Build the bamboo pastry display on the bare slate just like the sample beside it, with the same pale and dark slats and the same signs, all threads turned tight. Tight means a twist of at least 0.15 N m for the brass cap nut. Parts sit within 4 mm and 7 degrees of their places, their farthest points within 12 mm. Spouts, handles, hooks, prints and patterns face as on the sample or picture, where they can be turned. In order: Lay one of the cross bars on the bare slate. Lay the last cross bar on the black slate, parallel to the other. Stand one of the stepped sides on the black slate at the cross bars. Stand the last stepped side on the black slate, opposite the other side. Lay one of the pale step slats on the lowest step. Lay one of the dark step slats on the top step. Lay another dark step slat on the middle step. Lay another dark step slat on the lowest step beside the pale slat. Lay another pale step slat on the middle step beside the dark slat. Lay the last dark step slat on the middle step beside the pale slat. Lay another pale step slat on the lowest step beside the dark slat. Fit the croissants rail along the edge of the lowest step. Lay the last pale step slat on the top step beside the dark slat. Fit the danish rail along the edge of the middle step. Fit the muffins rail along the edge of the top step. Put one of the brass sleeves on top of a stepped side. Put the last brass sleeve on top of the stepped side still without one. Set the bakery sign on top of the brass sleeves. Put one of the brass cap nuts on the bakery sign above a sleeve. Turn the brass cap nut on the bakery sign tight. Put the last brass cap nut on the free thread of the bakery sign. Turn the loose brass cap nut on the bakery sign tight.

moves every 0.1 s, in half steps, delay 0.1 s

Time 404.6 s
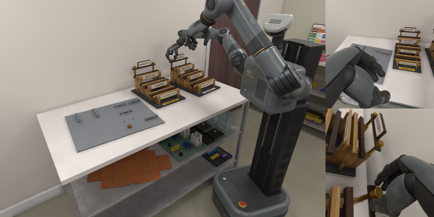C529 R513626701495599513400496493027t517525623i526569624m506569625r487541566e602569638 L536549495529585544591490459030t517476623i526430625m506430624r485430621e596566419

R500502500500502500500t500504500i500496500m500495500
R500500500500512500500i500496500m500495500
R500500500500538498500t500503500i500496500m500499500
R500500500500564498500i500499500m500497499
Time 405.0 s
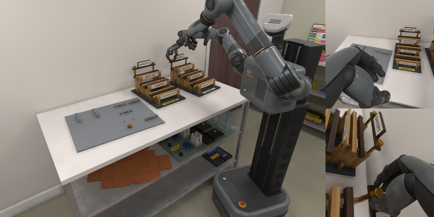C529 R513626701496599513400497497021t517528623i525565625m506565625r487541567e602569638 L536549495529585544591490459030t517476623i526430625m506430624r485430621e596566419

R498498498502572500500t501510497i500496498m500494497r500500497
R495498497502574502500t502517495i499493498m500490496
R495500497500574502500t502519493i499491497m500488495r500500497e477468475
R494500499500580500500t502519494i499490497m500488495r500500497
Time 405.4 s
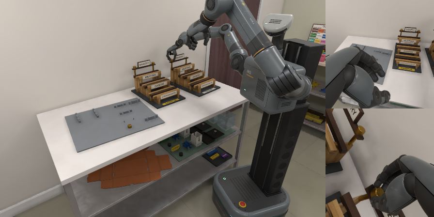C529 R513626702505599514411498546017t517531623i525564624m506564625r487541565e604561634 L536549495529585544591490459030t517476623i526430625m506430624r485430621e596566419

R496500499500590500500t501518494r500500497
R496498501502590500500t501517494r500500497
R496498501502580500500t501516495i499491498m500488496r500500497
R499498504502572502500t501514496i499493498m500490496
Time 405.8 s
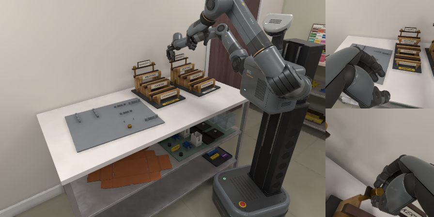C529 R512626702514599509455498590015t517532623i525563624m506564624r487541561e597563633 L536549495529585544591490459030t517476623i526430625m506430624r485430621e596566419

R504498503500554502500t501506498i500497499m500495498r500501500
Rt500501500i500501500m500500499r500500502
R500500498500486500500t500499500i500501500m500501500
R501498496500452500500t500499500i500502500m500502500e523402468
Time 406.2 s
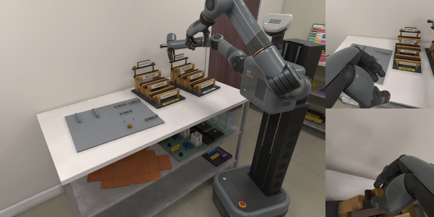C529 R512626702516599504491498600017t517530623i525563624m506565625r487541560e592579639 L536549495529585544591490459030t517476623i526430625m506430624r485430621e596566419

R503498495500434500500t500499500i500503500m500503500
R506500499498422500500t500499500i500503500
R506502499498410500500
R506500501500410502500t500499500m500501500r500500501
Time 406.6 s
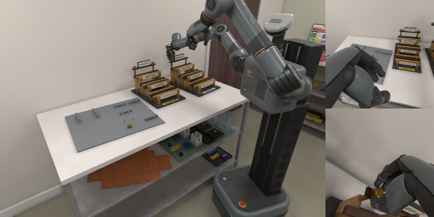C529 R513626702513599510449498586022t517529623i525566624m506568625r487541561e597561633 L536549495529585544591490459030t517476623i526430625m506430624r485430621e596566418

R506496501500418502500t500498500i500501500r500500503
R506496501500424502500t500497500r500500504
R504500501500426500500i500501500
R502502500500424498500r500500502
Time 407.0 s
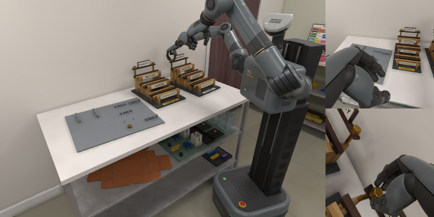C529 R513626702504599514409498541025t517527623i525568624m506569625r487541564e604561634 L536549495529585544591490459030t517476623i526430625m506430624r485430621e596566418

R502500500500430500500t500503500i500498500m500496500r500500502
R500498498500456500500i500496501m500495500
R500500498500492500500t500504501m500495500
R500500500500534498500t500503501i500496500
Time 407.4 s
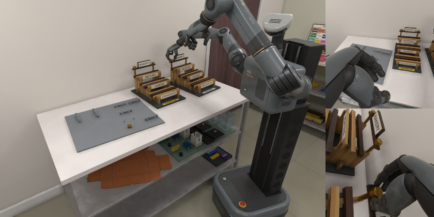C529 R513626702496599514400497495022t517528623i525567625m506566625r487541567e602569638 L536549495529585544591490459030t517476623i526430625m506430624r485430621e596566418

R500500500500562498500t500503499i500498499m500498499r500500499
R498498498502572500500t501510497i500495498m500495498r500500497
R496498497502574502500t502512496i500494498m500494497
R495498497502574502500m500493497r500500497
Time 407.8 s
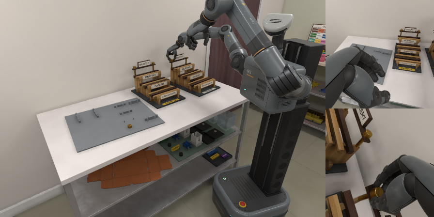C529 R513626702503599514405499532018t516530623i525565625m506564625r487541566e605563636 L536549495529585544591490459030t517476623i526430625m506430624r485430621e596566418

R495498497500578500500t502512496i499493498r500500497
R494498499500590500500t502514496i499491498m500491497r500500497
R494500501502592500500r500500497
R494498501502586500500r500500497
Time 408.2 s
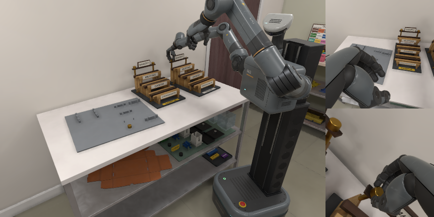C529 R513626702512599510440499580016t517531623i525564625m506564624r487541562e599560632 L536549495529585544591490459030t517476623i526430625m506430624r485430621e596566418

R498498502502578502500t501512497i499493498m500493498
R503498505500554502500t501505499i500497499m500497499r500500501
Rt500501500i500501500m500501500
R500498498500478500500t501500500i500502500m500502500
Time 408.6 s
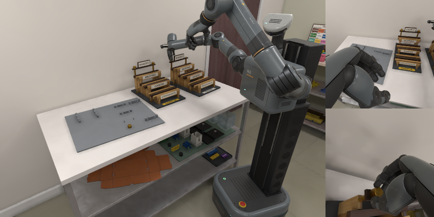C529 R512626702516599505489497599017t516530623i525563625m506563625r487541559e592577639 L536549495529585544591490459030t517476623i526430625m506430624r485430621e596566418

R499500494500442498500t501499500i500503500m500502500e526400464
R504500493500424498500t501499499i500503500m500502499
R507500497498416502500t500498499i500503500m500502499
R506498501498412502500i500502500m500502500
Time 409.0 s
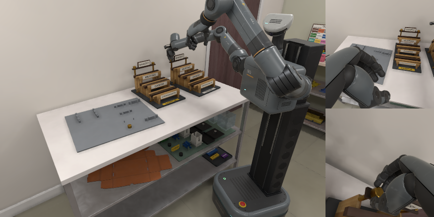C529 R512626702514599509458497591022t517528623i525566625m506566625r487541561e596563633 L536549495529585544591490459030t517476623i526430625m506430624r485430621e596566418

R506498501500416502500m500502500
R506498501500422500500i500501500
R506500501500424500500t500499501r500500503
R504500501500424500500r500500504
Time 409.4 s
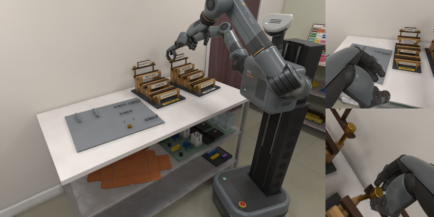C529 R513626702505599514413498549025t517527623i525568625m506568624r487541561e604560633 L536549495529585544591490459030t517476623i526430625m506430624r485430621e596566418

R502500500500424498500t500499501r500500504
R500500498500436500500t500504500i499495500m500496500r500500503
R498500498500468500500t500505500
R500500500500506500500t500505500i500495500m500496500
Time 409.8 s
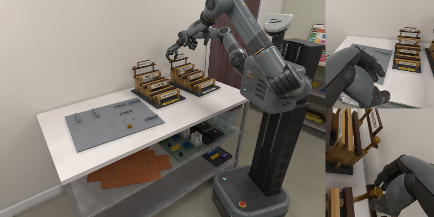C529 R513626702496599514400497498025t517526624i525568625m506568624r487541565e603568638 L536549495529585544591490459030t517476623i526430625m506430624r485430621e596566418

R500500500500544498500t500502500i500498500m500499500
R500498498500566498500t501508498i500496499m500497499r500500499
R496498497500572500500t502515495i499492497m500494497r500500497
R495500497500574502500t502515495m500493497
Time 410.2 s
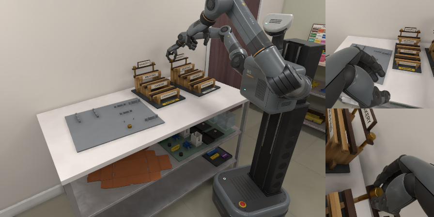C529 R513626702500599514401498516019t516529624i525565625m506565624r487541566e605564636 L536549495529585544591490459030t517476623i526430625m506430624r485430621e596566418

R495500497502574502500i499491497m500492497r500500497
R494500499502580500500t502515496r500500497e467486481
R496500501500588500500t502516495i499490497m500491497
R496500501500588502500r500500497
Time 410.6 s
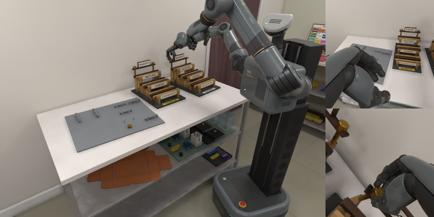C529 R513626702510599512430498572016t517531623i525564624m506564624r487541562e601559632 L536549495529585544591490459030t517476623i526430625m506430624r485430621e596566418

R496500501502578502500t502515495
R497498504502572500500t501512496i499492498m500493497r500500498
R502500502500550500500t501505499i500497499m500497499r500500501
R505500503t500501500i500501500m500501500
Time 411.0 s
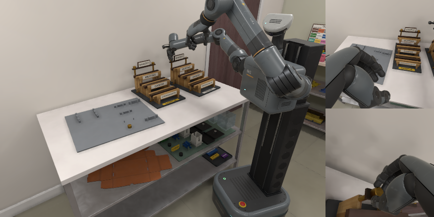C529 R512626701516599506482497598016t517531623i525563624m506564624r487541559e593574638 L536549495529585544591490459030t517476623i526430625m506430624r485430621e596566418

R501498496500480500500t501500500i500502500m500502500
R501500494500446500500t500499500i500502500m500502500e523396466
R503500495498430500500t500499500i500503500m500502500
R506500499498420502500t500498500i500503500m500502500
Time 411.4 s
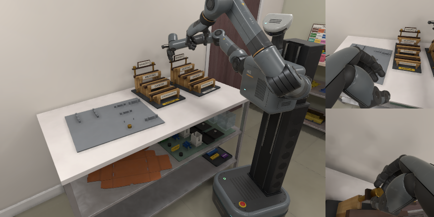C529 R512626702516598508473497596020t517529623i525565624m506566624r487541561e594568635 L536549495529585544591490459030t517476623i526430625m506430624r485430621e596566418

R506500501498410502500m500502500
R506498501500412502500
R506496501500418502500t500498500r500500503
R505498503500426500500t500498500r500500504
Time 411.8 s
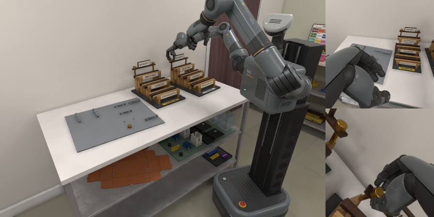C529 R513626702508599513422498562024t517528623i525568624m506569624r487541561e602559632 L536549495529585544591490459030t517476623i526430625m506430624r485430621e596566418

R504500503500426498500t500498500r500500505
R502502500500424498500
R500500498500434500500t500504500m500496500r500500502
R501498496500462502500
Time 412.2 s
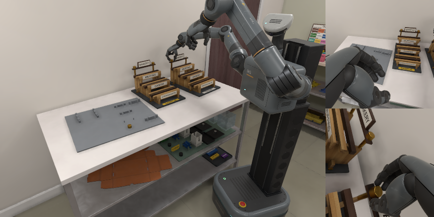C529 R513626702499599514401498511026t517526623i525569625m506569624r487541566e604566637 L536549495529585544591490459030t517476623i526430625m506430624r485430621e596566418

R500500498500500500500m500496500
R500500500500540498500i500499500m500499500
R500500500500566498500t501512497i499493499m500495498r500500499
R496498497500574500500t502520493i499489497m500491496r500500497
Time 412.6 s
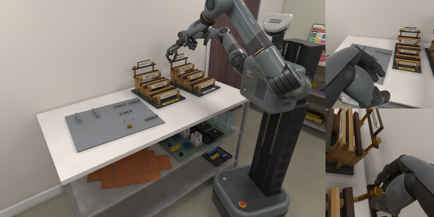C529 R513626702499599514400497507021t517529623i525568624m506565625r487541566e604567638 L536549495529585544591490459030t517476623i526430625m506430624r485430621e596566418

R495498497502574500500t503524491i499487496m500488495
R493500496502574500500t504523491i499487496r500500497
R495500497500582502500i499486496m500488495r500500497
R494500499500590502500t503521492i499488496m500490496
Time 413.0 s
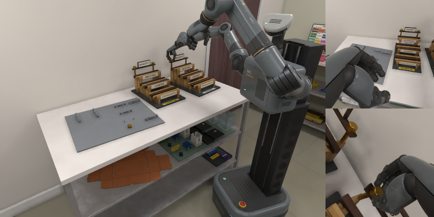C529 R513626702508599513419499559015t516533623i525566624m506563623r487541563e603560633 L536549495529585544591490459030t517476623i526430625m506430624r485430621e596566418

R494500501502590500500t503519493i499488497m500491497r500500497
R493498503502584500500t503517494i499490497m500492497
R497498505502574502500t502513496i499493498m500494498
R503500505500548500500t501505499i500498499m500498499r500500501
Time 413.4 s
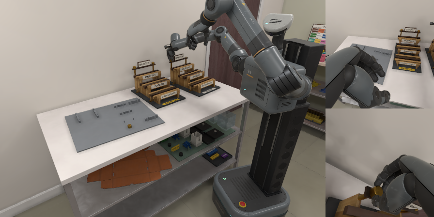C529 R512626701515599507471497596015t516533623i525566624m506563624r487541560e595568636 L536549495529585544591490459030t517476623i526430625m506430624r485430621e596566418

R504500503498514500500t500501500i500501500m500501500
R500500498498472500500t501500500i500502500m500502500
R501500494500438500500t501499499i500503500
R505500495500422500500t501499499i500503500m500502499
